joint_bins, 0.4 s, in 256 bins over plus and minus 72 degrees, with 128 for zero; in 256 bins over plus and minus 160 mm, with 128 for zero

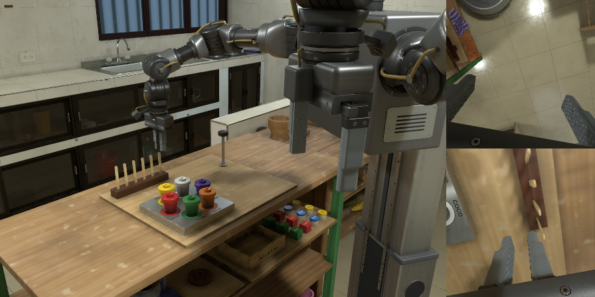R joints 86 69 -110 81 -67 2 -108, 450 -590 161, 0 0 -100, 52 -85 0, 18. L joints -11 136 18 124 -63 37 145, 380 423 491, 0 0 -100, 0 100 0, 110. Torso joints 933. Base. Camera 618 836 677, -26 -90 -35, -96 27 0

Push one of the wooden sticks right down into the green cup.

126 128 127 117 131 133 120 43 128 128 128 128 128 128 128 255 128 128 128 128
